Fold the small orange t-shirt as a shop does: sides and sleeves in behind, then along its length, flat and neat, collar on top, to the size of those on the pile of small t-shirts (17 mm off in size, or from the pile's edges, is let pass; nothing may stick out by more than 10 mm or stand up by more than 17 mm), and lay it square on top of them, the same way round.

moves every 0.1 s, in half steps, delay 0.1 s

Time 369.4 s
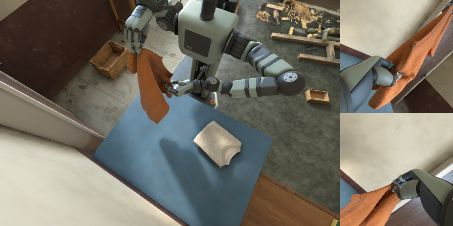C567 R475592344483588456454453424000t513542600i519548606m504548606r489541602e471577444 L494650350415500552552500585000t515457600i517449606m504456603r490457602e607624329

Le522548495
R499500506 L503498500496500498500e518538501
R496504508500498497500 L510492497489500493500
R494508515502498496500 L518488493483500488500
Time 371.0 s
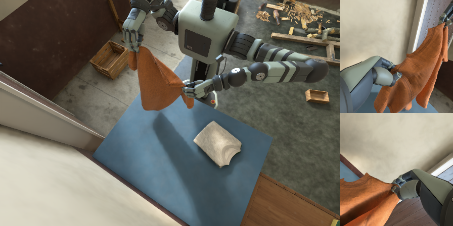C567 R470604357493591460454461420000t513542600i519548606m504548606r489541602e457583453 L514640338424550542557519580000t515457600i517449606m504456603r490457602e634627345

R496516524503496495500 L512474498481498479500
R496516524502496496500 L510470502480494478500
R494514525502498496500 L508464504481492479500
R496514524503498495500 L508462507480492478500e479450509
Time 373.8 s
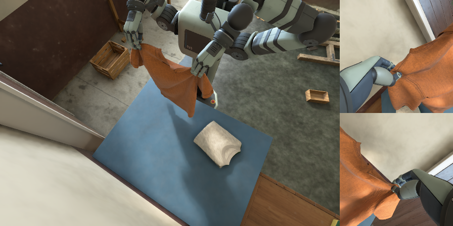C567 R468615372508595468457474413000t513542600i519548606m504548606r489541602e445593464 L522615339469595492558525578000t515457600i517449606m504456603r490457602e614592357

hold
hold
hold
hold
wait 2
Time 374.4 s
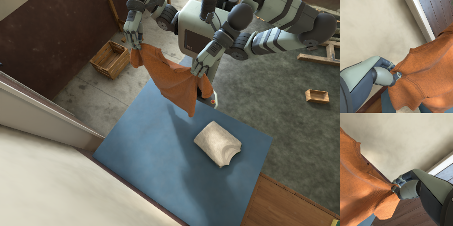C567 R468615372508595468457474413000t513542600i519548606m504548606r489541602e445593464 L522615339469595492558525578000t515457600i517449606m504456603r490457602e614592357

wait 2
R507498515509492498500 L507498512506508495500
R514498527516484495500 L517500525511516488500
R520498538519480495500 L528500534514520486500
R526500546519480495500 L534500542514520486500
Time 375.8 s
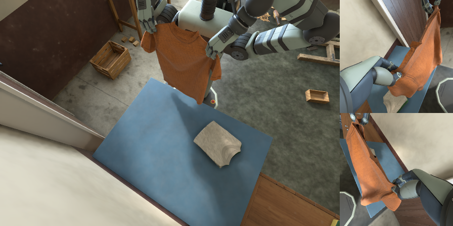C567 R483616398522597507489510401000t513543600i519547606m506548606r489541602e445594470 L540616363497597523583490555000t515457600i517449606m504456603r490457602e621594360

R515506529521480494500e500496484 L519506526513520484500
R511508517519480495500 L512508518513520484500
R506522508516482497500 L505524509510516487500t503476484
R503540503512488498500 L503540503507514489500
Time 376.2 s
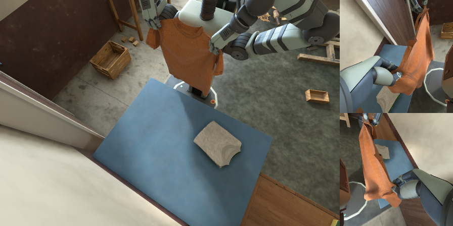C567 R486617404524594524505524403000t513543600i519547606m506549606r489541602e445594468 L544618369511594532588476540000t515457600i517449606m504456603r490457602e619593360

R503562503508490501500 L501562502504512492500r500501500
R504576502508488501500 L500574503502512493500i499526488
R504574502508488501500 L500574503502510493500
R503560500506490501500 L501560502502510493500
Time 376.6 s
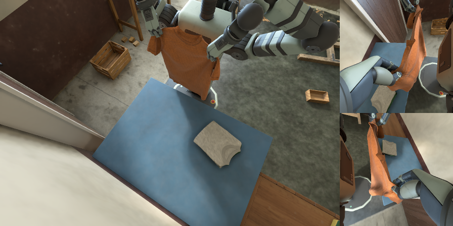C567 R486629404521592534513532406000t513544600i519547606m506549606r489541602e440598466 L544629369520592534590469531000t516456600i517449606m504456603r490457602e619597354

R501536502503494500500 L501536502502506496500t502476483m500506497
Lm500506497
L503500503
hold
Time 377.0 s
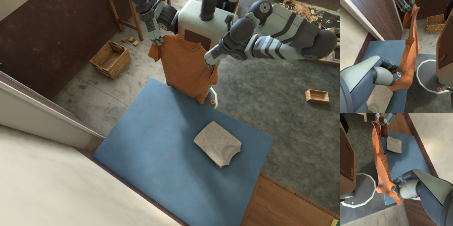C567 R486638404520591538517534408000t513544600i519547606m506549606r489541602e437601464 L544638369525591535590465527000t516456600i518449606m504457603r490457602e620601351

Li498527487
hold
hold
hold
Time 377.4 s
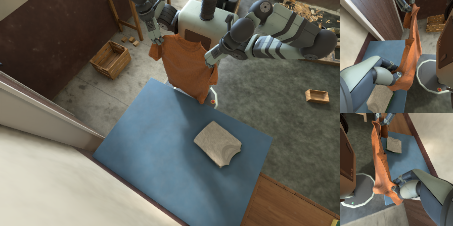C567 R486637404520591537517534408000t513544600i519547606m506549606r489541602e437601464 L544638369524591534590466527000t516457600i518449606m504457603r490457602e620601351

hold
hold
hold
hold
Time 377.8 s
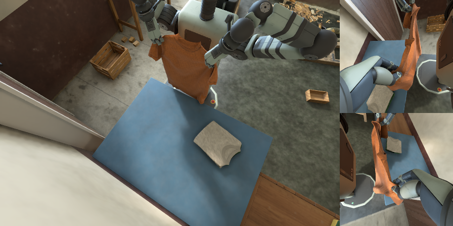C567 R486637404520591537517534408000t513544600i519547606m506549606r489541602e437601464 L544638369525591534590465527000t516457600i518449606m504457603r490457602e620601351

hold
hold
hold
hold
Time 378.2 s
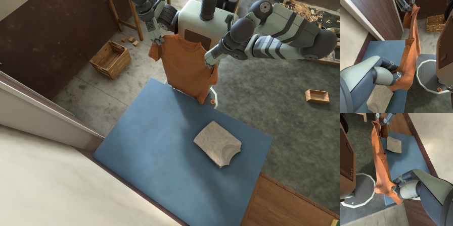C567 R486637404520591537517534408000t513544600i519547606m506549606r489541602e437601464 L544638369525591534590465527000t516457600i518449606m504457603r490457602e620601351

hold
hold
hold
hold
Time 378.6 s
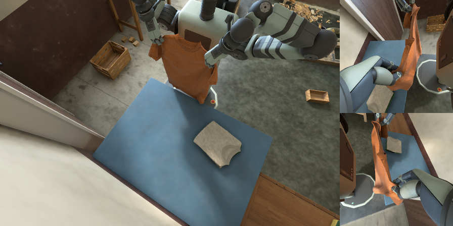C567 R486637404520591537517534408000t513544600i519547606m506549606r489541602e437601464 L544638369525591534590466527000t516457600i518449606m504457603r490457602e620601351

hold
hold
hold
hold
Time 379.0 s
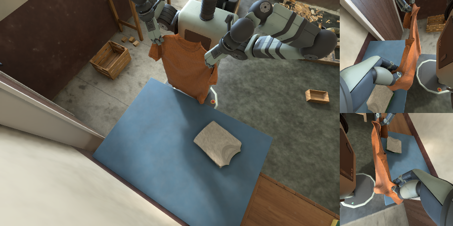C567 R486637404520591537517534408000t513544600i519547606m506549606r489541602e437601464 L544638369525591534590466527000t516457600i518449606m504457603r490457602e620601351

hold
hold
R496512495500504503500 L498512494497494500500
R493526488498510504500 L493526488494488499500
R489538483497514505500 L489538480494486499500
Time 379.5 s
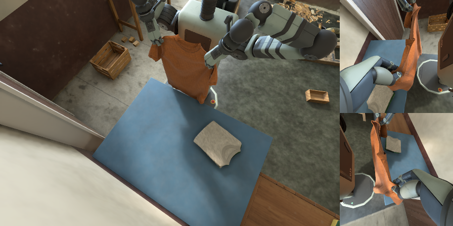C567 R486639403519591537515534407000t513544600i519547606m506549606r489541602e437601464 L544639368524591534589466530000t516457600i518449606m504457603r490457602e620601351

R486544480497516505500 L487544477493486501500
R484552477497516505500 L487552474493486501500
R483556473498514507500 L486556473493486501500
R482562471498514507500e485514471 L483560470493486501500
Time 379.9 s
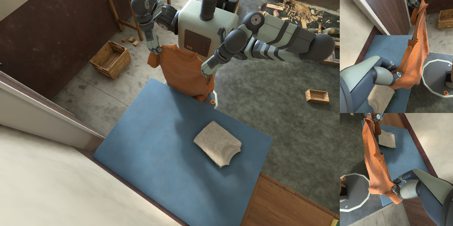C567 R483649398520592533504533406000t513544600i519547606m506549606r489541602e435603462 L541649363520592532586467540000t516457600i518449606m504457603r490457602e619602348

R482564468497514505500 L481564467493486501500
R478566466497516505500 L480564465494484499500t502475483
R477566465497516505500 L480566465494484499500
R477564465497514505500 L480564465493486501500
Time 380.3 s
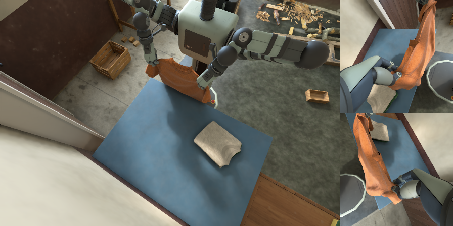C567 R478662391519594529492531405000t513543600i519548606m506549606r489541602e432606456 L536662356517594531581469550000t516456600i518449606m504457603r490457602e615604344

R478562464497514505500 L478562464493486501500r500501500
R478560464496516508500 L477558462493486501500
R475554463496516508500 L479554461493486501500
R475548463497516505500 L479548461493484501500
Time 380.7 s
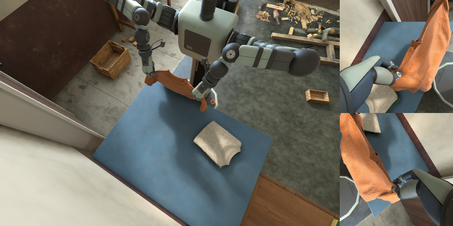C567 R473676383518595525481529406000t513543600i519547606m506548606r489541602e431608448 L531675347514595528575471559000t516456600i518449606m504457603r490458602e608607339

R475542463497514505500 L477542462493484501500
R477538465497512505500 L477536465493488501500e467518478
R475532463497508505500 L477532462496492501500m500506497
R475528459497508503500 L477528459496494501500
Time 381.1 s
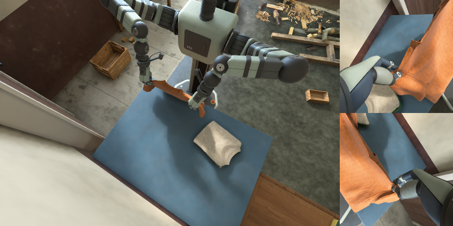C567 R468684375517596522472526408000t513543600i519548606m506548606r489541602e430610440 L526684339512596525569474568000t516456601i518449606m504457603r490458602e601610334

R473526457497508503500e496522467 L475528456496494501500
R473528457497506503500 L473526457496494501500
R472526456497506505500 L472524456496492501500
R471524454497506505500 L472522453496492501500
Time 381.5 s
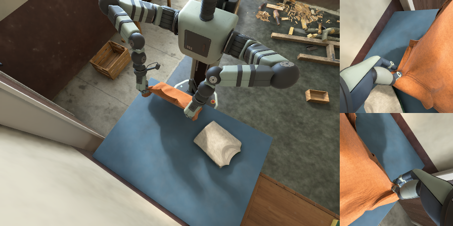C567 R462690365517597519467524409000t513543600i519547606m506548606r489541602e430614433 L520690330510597523566476571000t516456601i518449606m504458603r490458602e595613331

R471522454498508504500 L472522453497494503500t502475482
R470520453497508503500 L472522453496494501500
R470520453497508503500 L472522453496492501500
R471520454497506503500 L471520454496492501500
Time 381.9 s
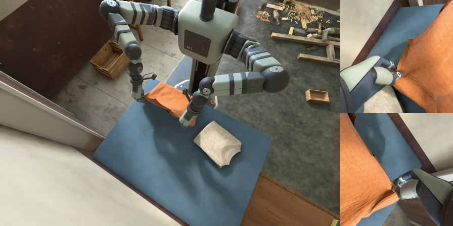C567 R456695355515597517462522410000t513543600i519547606m506548606r489541602e431616426 L514695319509597521562478575000t516456601i518449606m504458603r490458602e588616329

R471520454498506504500 L471518454496494501500
R472518456497506505500 L474518454496494501500e467522491
R473518457495508504500 L475518456496492501500
R475518459497508503500i497476487e508524468 L476518458496492501500
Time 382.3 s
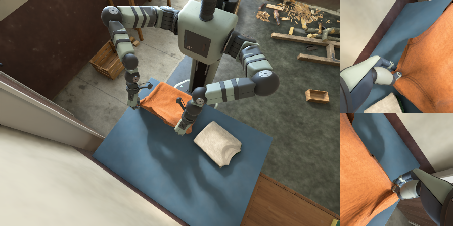C567 R450699345514598515457520412000t513543600i519548606m506548606r489541602e433619419 L508700309507598520559480578000t516456601i518449606m504458603r490458602e582619328

R476518460497506503500 L476518460496494501500
R474518462497504505500 L476518460494496502500
R474518462495504507500 L477518462494498502500
R476516460494502505500 L477518462494498502500
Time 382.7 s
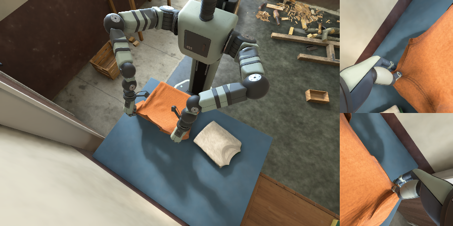C567 R445704336512598513453517413000t513543600i519548606m506548606r489541602e435623413 L503704301506598517556483581000t516456601i518449606m504458603r490458602e575623327

R477518462494502505500 L477518462494498502500
R475518463495502507500 L476518460493498503500
R475518463497502505500 L476518460493498503500
R477516462495502504500 L477518462494498502500
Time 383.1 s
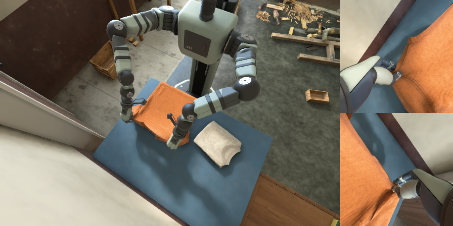C567 R439708327509599509451512414000t513543600i518548606m506548606r489541602e438627407 L497708292504599513555487583000t516456601i518449606m504458603r490458602e569626327

R478518464494502505500 L478516464493498501500
R478516464494500505500 L480516465493498501500
R478514466495502507500 L478516466493498503500
R479514468495502507500 L481516469493498503500
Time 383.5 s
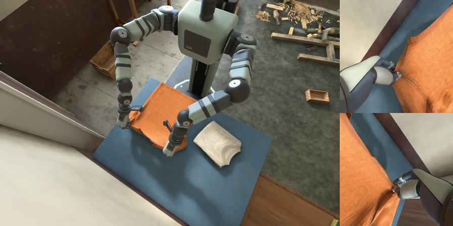C567 R435712319506600506450508414000t513543600i518547606m506548606r489541602e441631402 L493712284503600508554491584000t516456601i518449606m504458603r490458602e562631327

R482514471494502505500 L483514470494498502500
R484512474495502504500 L484512474494498502500
R487508477495502504500 L486510476494498502500
R488508482495502507500 L489508480491498502500
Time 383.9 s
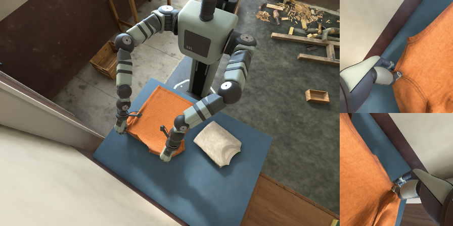C567 R431715313503600503449504414000t513543600i518547606m506548606r489541602e445636397 L488715277501600504553495585000t516456601i518449606m504458603r490458602e557636328

R490506485495502507500 L492506483
R495504491 L497504493496498501500
R499500498498500501500
L503498503498500501500
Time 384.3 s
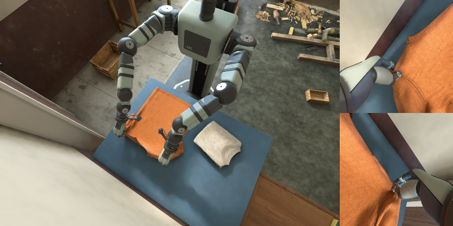C567 R429716309500600501448501415000t513543600i518547606m506548606r489541602e447639394 L487717274501600501552499585000t516456601i518449606m504458603r490458602e553639329

L503496503
hold
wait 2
L504498502
hold
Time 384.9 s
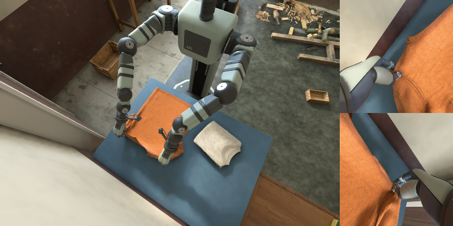C567 R429716309500600500448500415000t513543600i518547606m506548606r489541602e447639394 L486716274500600501552499585000t516456601i518449606m504458603r490458602e553638329

hold
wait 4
R503498503502500499500 L501498502502500499500
R504498502503500497500 L500498503503500497500
R504498502503500497500 L498500507503500497500
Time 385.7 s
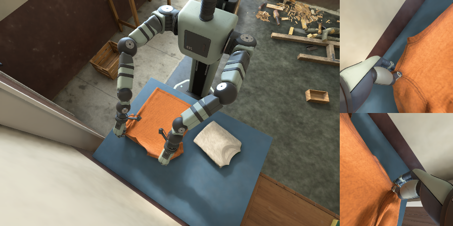C567 R429716309501600501448501415000t513543600i518547606m506548606r489541602e447639394 L487716274501600501552498585000t516456601i518449606m504458603r490458602e553638329

R506498501503500497500 L498500507503500497500
R506500501504500499500 L498500507505500496500
R508500501504500499500 L499498506
R506498501503500497500 L499498506504500499500
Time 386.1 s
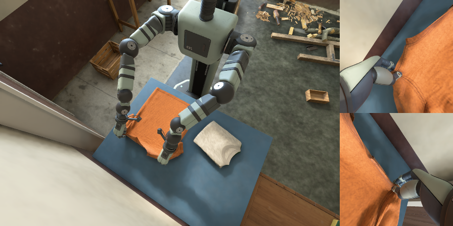C567 R430717309502600504448505415000t513543600i518547606m506548606r489541602e449639393 L486717275503600504552495585000t516456601i518449606m504458603r490458602e551639330

R506498501503500497500 L499498506504500499500
hold
hold
R501498504
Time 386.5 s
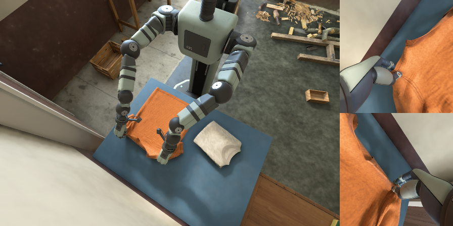C567 R430717309504600506448507415000t513543600i518547606m506548606r489541602e451640391 L485717275504600507552492585000t516456601i518449606m504458603r490458602e549640331

hold
hold
hold
hold
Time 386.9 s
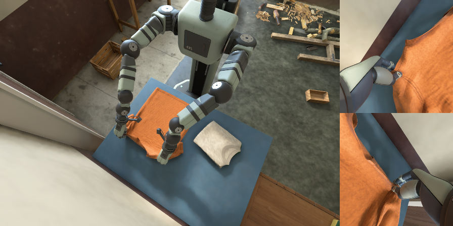C567 R430717309504600506448507415000t513543600i518547606m506548606r489541602e451640392 L485717275504600506552492585000t516456601i518449606m504458603r490458602e549640331

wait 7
R498502504498500501500 L504502499496500501500
R497506505495500504500 L506506498493500503500
R495508507491500505500 L507508497491500505500
R497506505491500505500i498476488 L506506498494500505500t502475483
R497502503t503517490i498481491m498489494r500502500 L504502499495500504500t501483490i498522491m500502499r500498500
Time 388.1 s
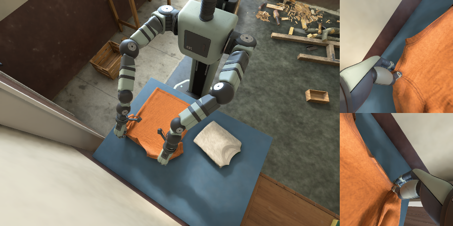C567 R429718309502600503448503415000t513543600i518547606m506548606r489541602e449640393 L486718274502600502552497585000t516456601i518449606m504458603r490458602e551640330

R500500503498500501500t501501500i499492497m498495498r500505500 Lt498499499i499512496m500497501r500496500
Rt500486504i499502499m499502499r500510500 Lt496514504i499502499m500491503r500493500
Rt501484504i499503499r500507500 Lt495516504i497501499m500490503r500492500
Rt501483504m500503499r500505500 Lt496516503m500492502
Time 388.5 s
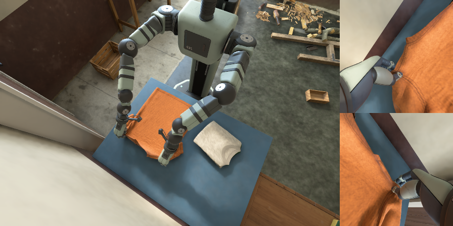C567 R429718309500600500448501414000t512541601i518549606m503549606r489546602e448640394 L486718274500600500552499585000t516460602i519449606m504455604r490455602e553640329

Rt500491502m500502500 Lm500497500
Rt500498500 Lt499502500i500499500
R501498502t500499500i500502500m500502500r500503500 Li501498500r500499500
Lt501500500i501497500m500498500r500498500
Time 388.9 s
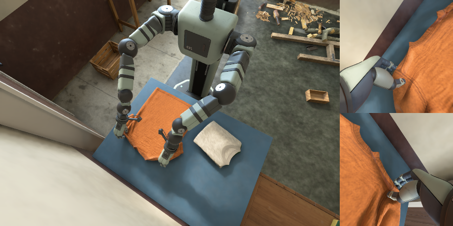C567 R429718309500600500448501415013t513525605i517551605m503551605r489550602e448640394 L486718274500600500552499585013t512474605i517450605m504448605r490449602e553640329

Ri500502500m500502500r500503500 Lt501501500r500498500
Rt500498500i500503500m500503500r500504500 Lt501503500i500496500m500496500r500496500
Rt500498500 Lt500503500
hold
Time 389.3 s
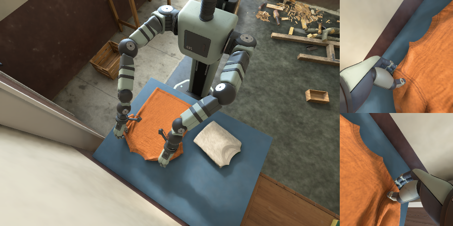C567 R429718309500600500448501415016t513525605i517554605m503554605r489554602e448640394 L486718274500600500552499585016t513475605i518446605m504446605r490446602e553640329

Rt500499500i500501500m500501500
Rt500497500i500503500m500503500r500502500 Lt500503500i500497500m500498500r500497500
Rr500502500
Li500498500
Rr500501500 Lm500499500
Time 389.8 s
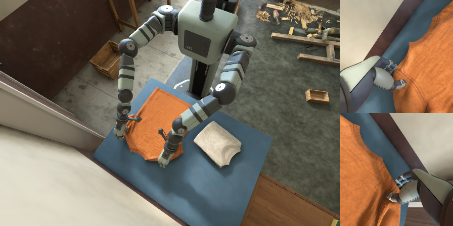C567 R429718309500600500448501415023t512522605i517557605m503558605r489558602e448640394 L486718274500600500552499585023t513478605i518442605m504443605r490442602e553640329

Rt500497500i500503500m500503500r500503500 Lt500503500i500498500m500497500r500497500
hold
Rm500502500 Li500498500r500498500
hold
R501488504t500497500i500503500m500502500r500503500 L504490502t500503500i500497500m500497500r500498500
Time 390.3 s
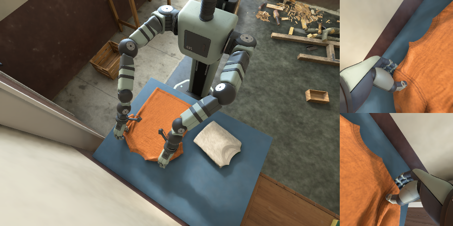C567 R429718309500600500448501415030t512518605i517561605m503561605r489561602e448640394 L486718274500600500552499585029t512482604i518440605m504440605r490439602e553640329

R499478506t500498500i500501500m500501500r500501500 L507478502t500501500i500499500m500499500r500499500
R498462510t500495500i500504500m500504500r500504500e492488509 L510462502t500504500i500496500m500496500r500496500e510486497
R496452514t500499500i500501500m500501500r500501500 L513452503t500501500i500499500m500499500r500499500e513480497
R493446516t500496500i500504500m500504500r500504500 L517446502t500505500i500496500m500496500r500496500e513474497
